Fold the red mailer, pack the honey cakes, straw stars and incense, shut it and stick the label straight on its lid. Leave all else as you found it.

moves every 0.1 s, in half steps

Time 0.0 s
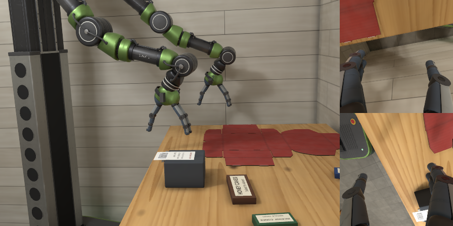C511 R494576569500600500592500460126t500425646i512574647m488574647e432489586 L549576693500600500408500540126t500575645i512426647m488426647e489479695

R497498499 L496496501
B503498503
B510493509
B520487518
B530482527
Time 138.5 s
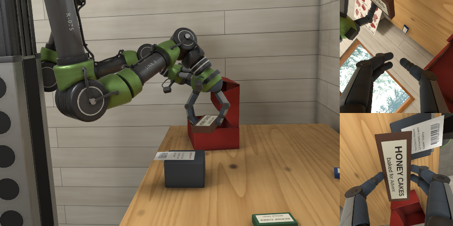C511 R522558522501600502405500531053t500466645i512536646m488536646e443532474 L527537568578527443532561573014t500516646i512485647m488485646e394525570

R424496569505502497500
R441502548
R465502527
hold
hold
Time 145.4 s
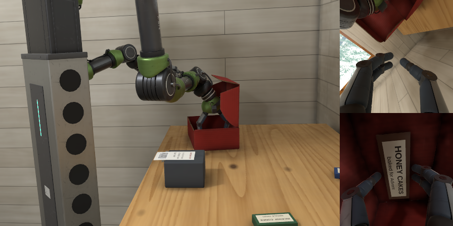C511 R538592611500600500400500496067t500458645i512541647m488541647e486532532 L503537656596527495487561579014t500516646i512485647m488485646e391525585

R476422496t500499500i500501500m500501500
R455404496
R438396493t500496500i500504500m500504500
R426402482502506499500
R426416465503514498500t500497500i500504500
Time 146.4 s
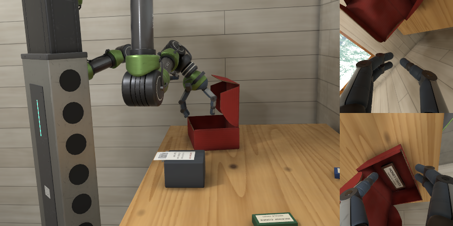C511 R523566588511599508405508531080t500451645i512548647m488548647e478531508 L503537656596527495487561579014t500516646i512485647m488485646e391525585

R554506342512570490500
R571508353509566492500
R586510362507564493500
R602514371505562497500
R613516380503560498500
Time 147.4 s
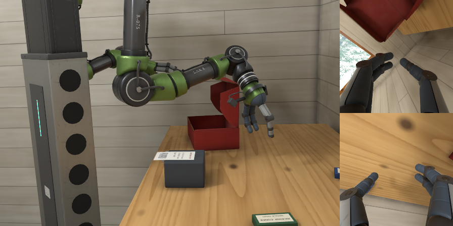C511 R570572532522598502472505596080t500451645i512548647m488548647e470532517 L503537656596527495487561579014t500516646i512485647m488485646e391525585

R648520415503552501500
R650520418502550499500
R651520420502550499500
R651520425502548499500
R651518427503548498500
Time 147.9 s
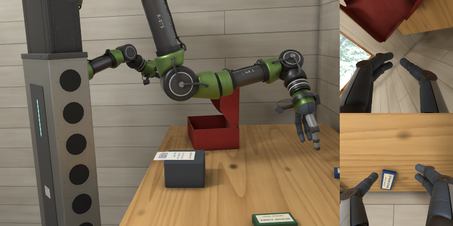C511 R599576516521598496505503600080t500451645i512548647m488548647e503530524 L503537655596527495487561579014t500516646i512485647m488485646e391525585

R647518432503546498500
R637516436502544496500
R611510446502536496500
R580506462502526496500
R543502479
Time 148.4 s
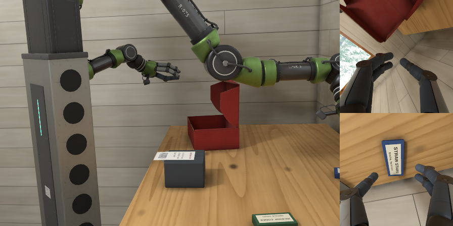C511 R627580502520598492536500593080t500451645i512548647m488548647e535516522 L504537655596527495487560579014t500516646i512485647m488485646e390525585

hold
hold
hold
hold
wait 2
R498496501
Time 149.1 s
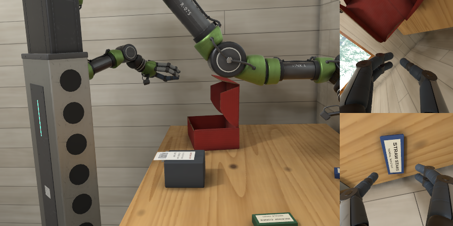C511 R629580502521597492537500593080t500451645i512548647m488548647e537514522 L504537655596527495487560579014t500516646i512485647m488485646e390525585

R497496502
hold
hold
hold
R496508501i500499500m500499500
R492520498t500503500i500497500m500497500
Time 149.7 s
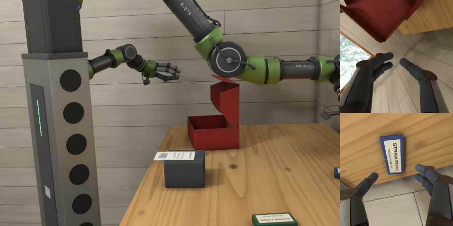C511 R628581502521597492536500593080t500451645i512548647m488548647e537514522 L504537655596527495487560579014t500516646i512485647m488485646e390525585

R489538498t500505500
R488552496t500504500i500497500m500497500
R488558496t500503500
R491554497t500508500i500494500m500494500
R494542499t500504500i500495500m500495500
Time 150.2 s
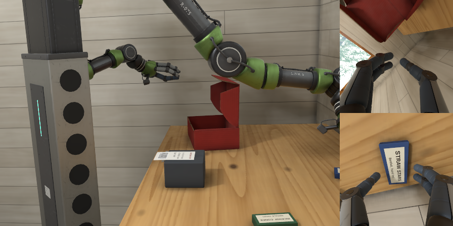C511 R627590501521598492536500593072t500456645i512545647m488545647e538514522 L504537655596527495487560579014t500516646i512485647m488485646e390525585

R497528499t500505500i500495500m500495500
Ri500495500m500495500
Rt500505500i500497500m500497500
Rt500501500i500497500m500497500
Rt500504500i500497500m500497500
Rt500502500i500497500m500497500
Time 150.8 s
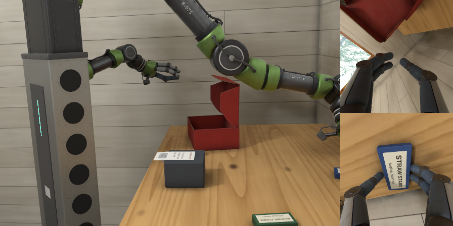C511 R626595501521597492537500593057t500463645i512537647m488537647e539513522 L504537655596527495487560579014t500516646i512485647m488485646e390525585

Rt500505500i500497500m500497500
Rt500510498i500492499m500492499
Rt500515497i500488498m500488498
Ri500488498
Rt500515497i500486498m500487498
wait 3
R498492501
R498478501
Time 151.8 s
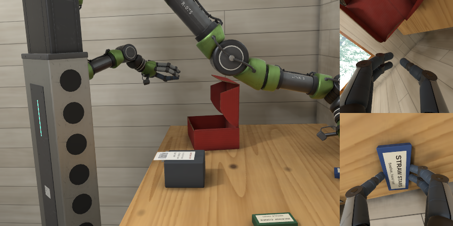C511 R626595501521597492536500593050t500467645i512534647m488534647e539513522 L504537655596527495487560579014t500516646i512485647m488485646e390525585

R494460502
R483440507498498501500
R464430514498492501500
R430432529498484501500
R400442541498476504500
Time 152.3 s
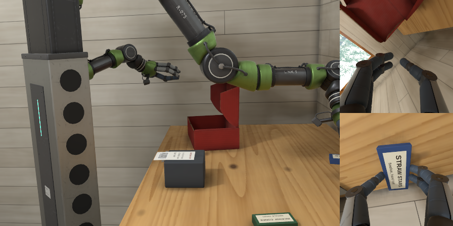C511 R622584504521597492532500595050t500467645i512534647m488534647e529520522 L504537655596527495487560579014t500516646i512485647m488485646e390525585

R376454552498470504500
R365462557498466504500
R359466562498464504500
R360468563496462505500
R361470565496460505500
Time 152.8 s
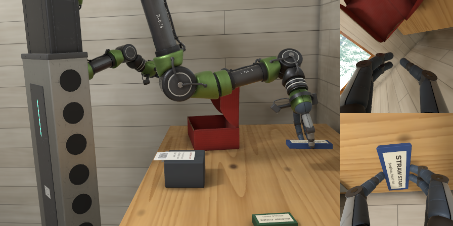C511 R596576515520598495511502599050t500467645i512534647m488534647e499531524 L503537655596527495487560579014t500516646i512485647m488485646e390525585

R361472565497460507500
R360474568497458507500
R361474569499454506500
R364476573501450504500
R366478576501446504500
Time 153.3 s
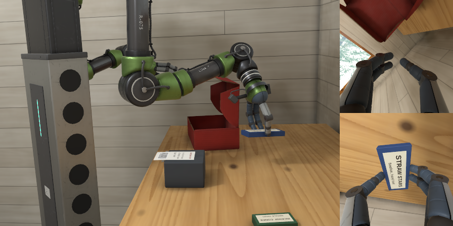C511 R564569532517598499475505597050t500467645i512534647m488534647e471532517 L503537656596527495487561579014t500516646i512485647m488485646e391525585

R369482581502442503500
R372484586504440502500
R378486592506436501500
R386488599507432503500
R397492609507430503500
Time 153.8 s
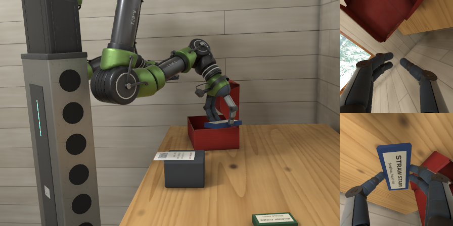C511 R537565552515599508435504576050t500467645i512534647m488534647e461527497 L503537655596527495487561579014t500516646i512485647m488485646e391525585

R409496620507430503500
R426498632507432503500
R442500641507434503500
R460498651507436503500
R474500653506438501500
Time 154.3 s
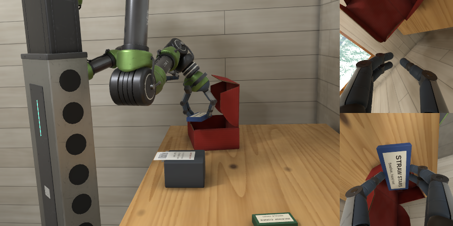C511 R522565580507598517406501535050t500467645i512534647m488534647e474529497 L503537655596527495487560579014t500516646i512485647m488485646e391525585

R487498652507444500500
R495500642507450500500
R499498615507460500500
R502498583504470499500
R501498545
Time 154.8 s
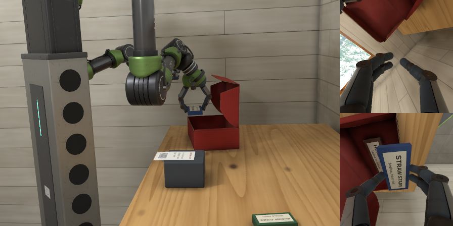C511 R520564608500598522400500501050t500467645i512534647m488534647e480532516 L503537656596527495487561579014t500516646i512485647m488485646e391525585

R499498520503492501500
hold
R500500500
hold
R502502499
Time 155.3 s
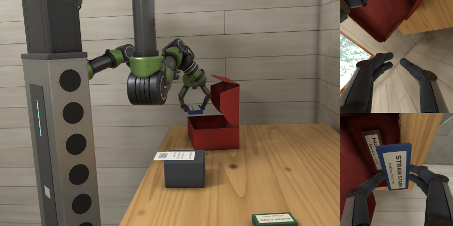C511 R520564611499597523400500497050t500467645i512534647m488534647e481532517 L503537656596527495487561579014t500516646i512485647m488485646e391525585

R506508498
R516518499
R531534499
R545546499
R555560500
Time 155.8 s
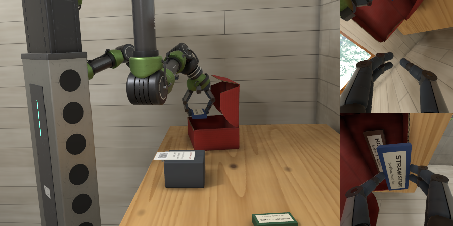C511 R525570611499597522400500497050t500467645i512534647m488534647e481532518 L503537656596527495487561579014t500516646i512485647m488485646e391525585

R559566499
R555568500
R546566501
R533560500
R521550498t500511498i500490498m500491498
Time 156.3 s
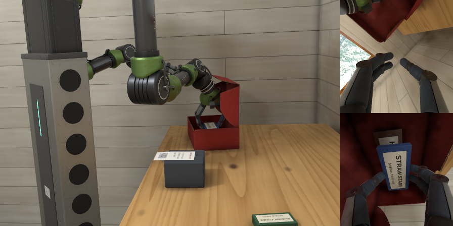C511 R536583611499597522400499497050t500467645i512534647m488534647e482532521 L503537656596527495487561579014t500516646i512485647m488485646e391525585

R509536499t500504500i500497500m500497500
R503522498t500499500i500501500m500501500
R499512498t500498500i500502500m500502500
R499504498t500500499i500500499m500501500
Rt500499500i500501500m500501500
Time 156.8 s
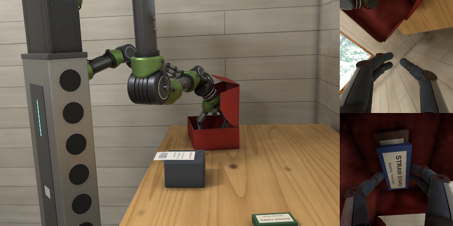C511 R538590611499597523400500497055t500465645i512536647m488536647e482532521 L503537656596527495487561579014t500516646i512485647m488485646e391525585

Rt500497500i500503500m500503500
hold
Rt500497500i500501500m500501500
hold
Rt500496500i500502500m500502500
hold
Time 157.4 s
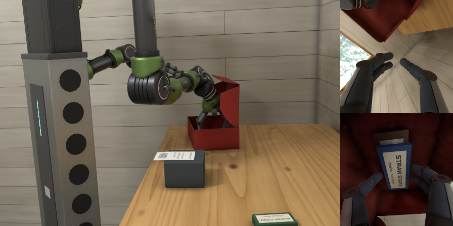C511 R538590611499597523400500497062t500460645i512539647m488539647e482532521 L503537656596527495487561579014t500516646i512485647m488485646e391525585

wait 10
R501500497
hold
hold
hold
R497488499
R494474499
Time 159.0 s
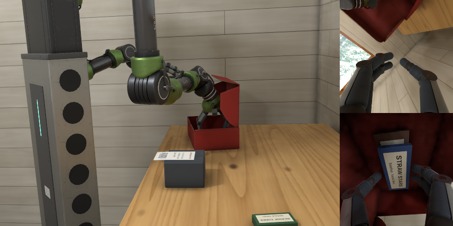C511 R538590611499597523400500497065t500458645i512540647m488540647e482532521 L503537656596527495487561579014t500516646i512485647m488485646e391525585

R483452499
R467432498t500499500i500502500m500502500
R447414496
R431408493t500496500i500504500m500504500
R427416476497506502500
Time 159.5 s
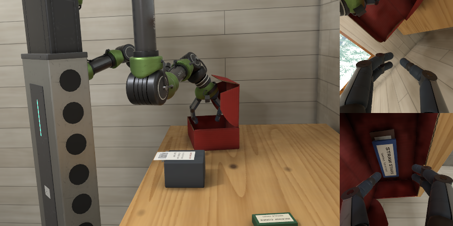C511 R530575610500597523400500497068t500457645i512542647m488542647e481532518 L503537656596527495487561579014t500516646i512485647m488485646e391525585

R434430455495514503500t500496500i500503500m500504500
R458456418490528507500i500502500
R482478385485540510500
R506496360482548512500i500501500
R520504348479550511500
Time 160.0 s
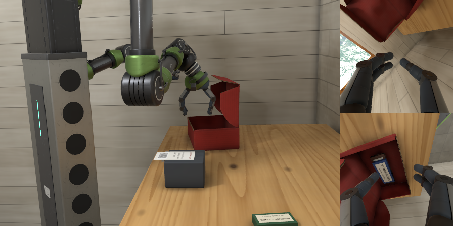C511 R522566592499599516402496519075t500453645i512545647m488546647e477531508 L503537656596527495487561579014t500516646i512485647m488485646e391525585

R531510343475546514500
R540512342471542514500
R548514344469536518500
R553514348467532519500
R559514349467530519500
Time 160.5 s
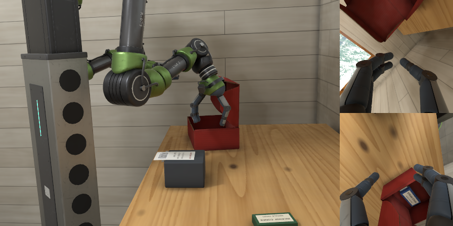C511 R530568558489599498413492548075t500453645i512545647m488546647e467529503 L503537655596527495487561579014t500516646i512485647m488485646e391525585

R562516350467530519500
R562516347469534518500
R558514345470538517500
R552514342474542512500
R546514341479544504500
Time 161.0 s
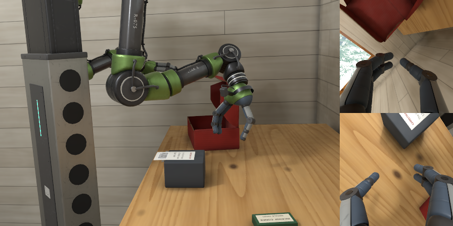C511 R543571525473595483430493571075t500453645i512545647m488546647e467531515 L503537655596527495487561579014t500516646i512485647m488485646e391525585

R537516337484544498500
R529514337488542493500
R523516334492542488500
R517516333495540482500
R512518332498540479500
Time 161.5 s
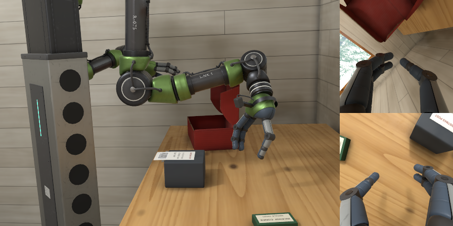C511 R549574490472595487457500590076t500453645i512545647m488546647e472532522 L503537655596527495487561579014t500516646i512485647m488485646e391525585

R509518331501538476500
R506520334504538473500
R504520335505536471500
R502520339505534471500
R501518349505532471500
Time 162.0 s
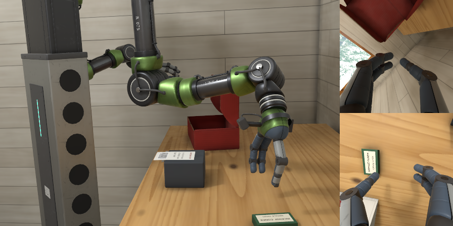C511 R551579455488599497484501599076t500453645i512545647m488546647e483532521 L503537655596527495487561579014t500516646i512485647m488485646e391525585

R499514379504526476500
R498510413503520483500
R498506449
hold
R498500494499502498500
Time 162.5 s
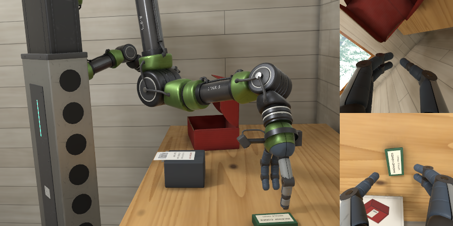C511 R552581437499600501497499600076t500453645i512545647m488546647e490532514 L503537655596527495487560579014t500516646i512485647m488485646e391525585

hold
R497498499499500498500
hold
hold
R497510499t500501500i500499500m500499500
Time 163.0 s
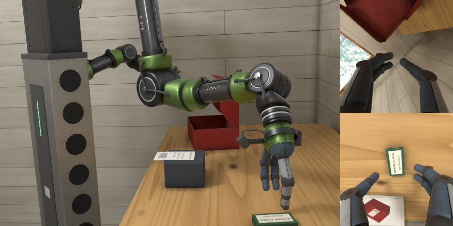C511 R551581437500600500497500600076t500453645i512545647m488546647e489532514 L503537655596527495487560579014t500516646i512485647m488485646e391525585

R494522499t500504500i500497500m500496500
R492540496t500505500m500497500
R489552495i500497500m500497500
R491558494t500503500m500498500
R493554497t500508500i500494500m500494500
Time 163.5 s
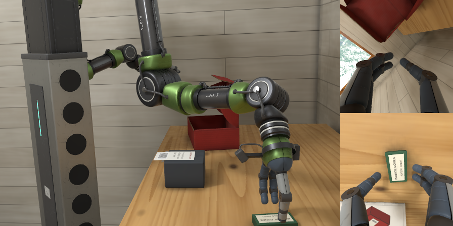C511 R550590436500600500497500600067t500458645i512542647m488542647e489532514 L503537655596527495487560579014t500516646i512485647m488485646e391525585

R496542498t500504500i500495500m500495500
R497528499t500505500i500495500m500495500
R498514501i500495500m500495500
Rt500505500i500497500m500497500
Rt500501500i500497500m500497500
